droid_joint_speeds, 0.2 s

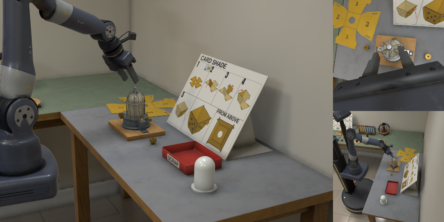R joints -27 14 99 0 33 -1, 486 216 205, 49 25 -83, 46 -89 0, 45. Torso joints 395. Camera -25 -1437 632, 35 89 -30, 93 -37 0

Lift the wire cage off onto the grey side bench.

[0.03, 0.02, 0.03, 0.07, -0.07, -0.06, 0.59, 0.000]
